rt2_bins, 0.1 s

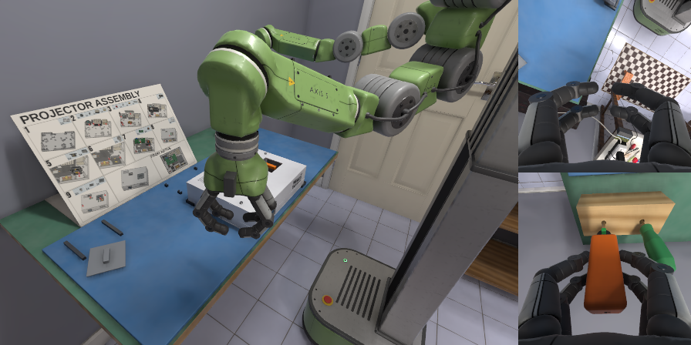R 784 -97 188, 46 -1 -89, 1 100 0, 35, tips 18 -26 145, 18 26 145, -18 25 145, -18 -25 145. L 288 600 186, 0 0 -100, -91 -41 0, 16, tips 18 16 130, 18 -16 131, -18 -16 131, -18 16 131. Base. Camera 94 865 506, 43 -73 -53, -84 -54 6

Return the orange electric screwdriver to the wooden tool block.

0 128 128 124 128 128 128 214 128 128 128 128 128 128 128 128 128 128 128 128 128 128 128 128 128 128 223 128 128 128 128 128 128 128 128 128 128 128 128 128 128 128
